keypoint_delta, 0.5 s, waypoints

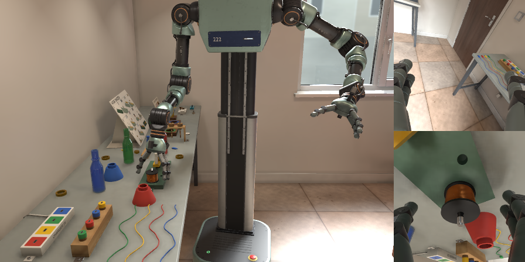R -193 524 1177, -16 95 -29, 88 0 -48, 122, tips 0 -71 146, 12 69 147, -12 69 147. L 458 276 1002, -56 29 -77, -82 -32 47, 126, tips 0 75 145, 12 -74 147, -12 -74 147. Base. Camera 577, -1 28 96, 100 2 0

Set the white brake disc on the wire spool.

R495405518532501487469500519t500516500i500477499m500479500 L500500500 B500500500
